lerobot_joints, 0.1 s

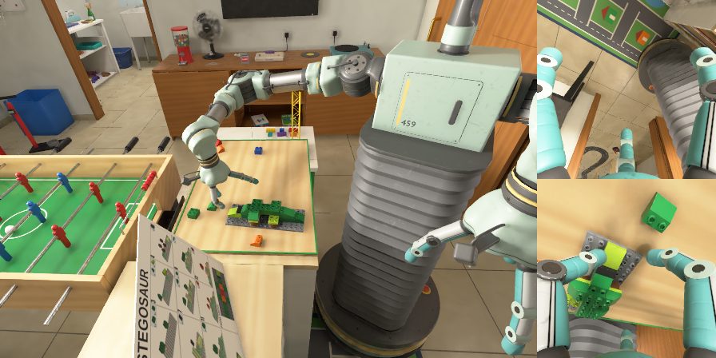R joints 49 76 -59 94 -126 106 -40, 368 -496 78, -12 10 -99, -93 -37 8, 105, tips 0 -34 147, 30 17 146, -98 57 126. L joints 111 26 -98 81 -110 117 -74, 530 137 340, 0 0 -100, 0 -100 0, 142, tips 0 82 147, 71 -41 147, -71 -41 147. Torso joints 370. Base. Camera 862 31 708, -64 -45 -62, -54 84 -5
{"right_j1.pos": 49.0, "right_j2.pos": 75.8, "right_j3.pos": -58.9, "right_j4.pos": 93.5, "right_j5.pos": -125.8, "right_j6.pos": 106.0, "right_j7.pos": -40.0, "right_grip.pos": 74, "right_thumb_x.pos": 0.0, "right_thumb_y.pos": -34.1, "right_thumb_z.pos": 146.9, "right_index_x.pos": 29.6, "right_index_y.pos": 16.9, "right_index_z.pos": 146.4, "right_middle_x.pos": -97.7, "right_middle_y.pos": 56.6, "right_middle_z.pos": 126.4, "left_j1.pos": 111.5, "left_j2.pos": 25.6, "left_j3.pos": -97.7, "left_j4.pos": 80.9, "left_j5.pos": -110.1, "left_j6.pos": 116.9, "left_j7.pos": -74.3, "left_grip.pos": 100, "left_thumb_x.pos": 0.0, "left_thumb_y.pos": 82.0, "left_thumb_z.pos": 146.6, "left_index_x.pos": 71.1, "left_index_y.pos": -41.0, "left_index_z.pos": 146.5, "left_middle_x.pos": -71.1, "left_middle_y.pos": -41.0, "left_middle_z.pos": 146.5, "t1.pos": 370.4, "forward.pos": 0.0, "left.pos": 0.0, "turn_left.pos": 0.0}

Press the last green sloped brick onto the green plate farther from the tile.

{"right_j1.pos": 46.9, "right_j2.pos": 76.1, "right_j3.pos": -56.5, "right_j4.pos": 84.7, "right_j5.pos": -121.4, "right_j6.pos": 104.4, "right_j7.pos": -30.5, "right_grip.pos": 74, "right_thumb_x.pos": 0.0, "right_thumb_y.pos": -34.3, "right_thumb_z.pos": 146.9, "right_index_x.pos": 29.7, "right_index_y.pos": 16.9, "right_index_z.pos": 146.3, "right_middle_x.pos": -97.2, "right_middle_y.pos": 56.7, "right_middle_z.pos": 126.8, "left_j1.pos": 111.5, "left_j2.pos": 25.6, "left_j3.pos": -97.7, "left_j4.pos": 80.9, "left_j5.pos": -110.1, "left_j6.pos": 116.9, "left_j7.pos": -74.3, "left_grip.pos": 100, "left_thumb_x.pos": 0.0, "left_thumb_y.pos": 82.0, "left_thumb_z.pos": 146.6, "left_index_x.pos": 71.1, "left_index_y.pos": -41.0, "left_index_z.pos": 146.5, "left_middle_x.pos": -71.1, "left_middle_y.pos": -41.0, "left_middle_z.pos": 146.5, "t1.pos": 370.4, "forward.pos": -0.1, "left.pos": 0.1, "turn_left.pos": 0.0}
